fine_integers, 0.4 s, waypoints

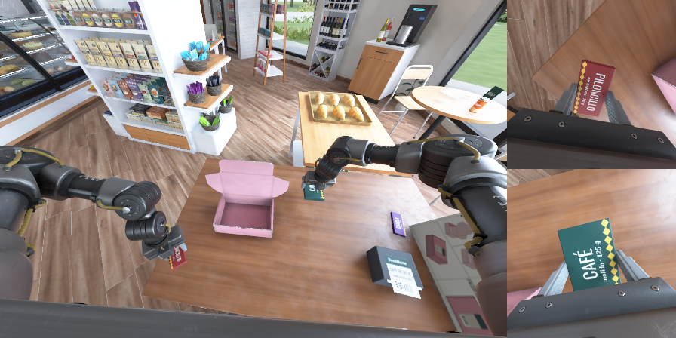R 621 -247 98, 28 -1 -96, -4 -100 0, 84. L 305 293 93, -2 -3 -100, 54 -84 2, 51. Base. Camera 128 4 734, 68 4 -73, 6 -100 0
62094,-24683,9798,31068,-691,4497,8435,30457,29263,9299,29948,8702,-375,5122,0,0,0

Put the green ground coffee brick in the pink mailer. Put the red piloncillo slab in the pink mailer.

47916,-18697,11195,31095,-693,4377,7476,35395,28492,10372,26794,15242,-945,4173,-1,0,-5
